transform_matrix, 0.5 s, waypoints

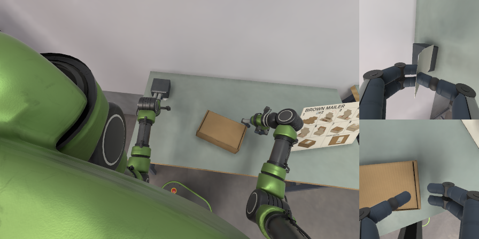R 594 -97 178, 17 2 -99, 9 -100 0, 26, tips 0 -22 130, 12 21 131, -12 21 131. L 493 429 172, 79 35 -50, -46 -20 -86, 0, tips 0 3 125, 12 -7 131, -12 -7 130. Base. Camera 87 35 969, 39 25 -89, 53 -85 0
right matrix: 0.981 0.092 0.169 0.594 0.090 -0.996 0.017 -0.097 0.170 -0.001 -0.985 0.178; gripper: 0.026; thumb: 0.000 -0.022 0.130; index: 0.012 0.021 0.131; middle: -0.012 0.021 0.131
left matrix: 0.399 -0.462 0.792 0.493 -0.917 -0.198 0.346 0.429 -0.003 -0.864 -0.503 0.172; gripper: 0.000; thumb: 0.000 0.003 0.125; index: 0.012 -0.007 0.131; middle: -0.012 -0.007 0.130
base: 0.000 0.000 0.000

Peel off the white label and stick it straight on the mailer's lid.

right matrix: 0.981 0.092 0.169 0.595 0.090 -0.996 0.017 -0.097 0.170 -0.002 -0.986 0.178; index: 0.012 0.022 0.131; middle: -0.012 0.022 0.131
left matrix: 0.289 -0.476 0.831 0.518 -0.957 -0.145 0.250 0.297 0.002 -0.868 -0.497 0.183; thumb: 0.000 -0.005 0.123; index: 0.012 0.010 0.117; middle: -0.012 0.010 0.117
